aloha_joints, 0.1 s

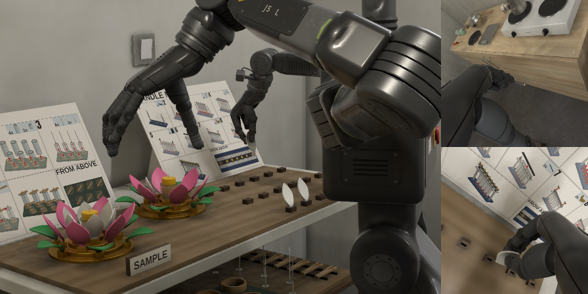R joints 88 80 -84 73 85 -71 13, 440 -600 132, -25 10 -96, 91 -31 -27, 0, tips 15 39 124, 24 52 126, 7 53 125, -10 43 56, -22 42 51. L joints 67 119 -29 137 96 -86 57, 242 422 317, 0 0 -100, -87 -50 0, 96, tips 15 12 123, 21 -106 124, 4 -106 125, -13 -107 122, -28 -104 102. Torso joints 318. Base. Camera -193 1332 504, 34 -92 -19, -94 -34 -3
[1.163, 2.072, -0.501, 2.391, 1.681, -1.502, 0.987, 1.00, 0.015, 0.012, 0.123, 0.021, -0.106, 0.124, 0.004, -0.106, 0.125, -0.013, -0.107, 0.122, -0.028, -0.104, 0.102, 1.535, 1.399, -1.464, 1.277, 1.475, -1.245, 0.220, 0.00, 0.015, 0.039, 0.124, 0.024, 0.052, 0.126, 0.007, 0.053, 0.125, -0.010, 0.043, 0.056, -0.022, 0.042, 0.051, 0.318, 0.000, 0.000, 0.000]

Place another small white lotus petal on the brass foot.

[1.163, 2.072, -0.501, 2.391, 1.681, -1.502, 0.987, 1.00, 0.015, 0.012, 0.123, 0.021, -0.106, 0.124, 0.004, -0.106, 0.125, -0.013, -0.107, 0.122, -0.028, -0.104, 0.102, 1.570, 1.384, -1.427, 1.307, 1.488, -1.311, 0.153, 0.00, 0.016, 0.049, 0.121, 0.022, 0.047, 0.124, 0.006, 0.048, 0.123, -0.011, 0.042, 0.056, -0.022, 0.042, 0.050, 0.318, 0.000, 0.000, 0.000]
